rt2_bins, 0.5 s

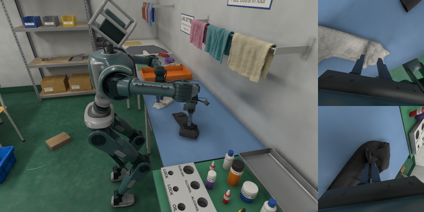R 423 -266 832, -26 -51 -82, -36 -73 58, 5. L 319 35 844, 0 0 -100, -73 -68 0, 37. Base. Camera 56 -1054 1472, 20 83 -52, 97 -23 0

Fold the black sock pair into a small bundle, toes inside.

0 128 129 128 126 128 128 205 128 128 128 128 128 128 170 128 128 128
